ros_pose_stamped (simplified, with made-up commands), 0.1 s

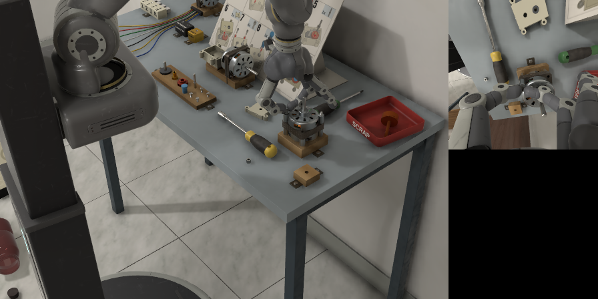R 507 -10 100, 0 -1 -100, 100 -8 0, 3, tips 0 -15 158, 30 111 168, 0 11 160, -30 111 168. Camera -217 -1133 1046, 34 70 -62, 88 -47 -4
pose: {position: {x: 0.5066, y: -0.0103, z: 0.0998}, orientation: {x: 0.735, y: 0.678, z: -0.002, w: 0.002}}
gripper: {position: 0.0027}
thumb: {thumb_x: 0.0000, thumb_y: -0.0151, thumb_z: 0.1582}
index: {index_x: 0.0303, index_y: 0.1106, index_z: 0.1681}
middle: {middle_x: 0.0000, middle_y: 0.0108, middle_z: 0.1600}
ring: {ring_x: -0.0303, ring_y: 0.1109, ring_z: 0.1676}

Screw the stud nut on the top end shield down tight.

pose: {position: {x: 0.5067, y: -0.0103, z: 0.0986}, orientation: {x: 0.664, y: 0.748, z: -0.001, w: 0.003}}
gripper: {position: 0.0067}
thumb: {thumb_x: 0.0000, thumb_y: -0.0181, thumb_z: 0.1582}
index: {index_x: 0.0303, index_y: 0.1116, index_z: 0.1678}
middle: {middle_x: 0.0000, middle_y: 0.0138, middle_z: 0.1600}
ring: {ring_x: -0.0303, ring_y: 0.1128, ring_z: 0.1660}
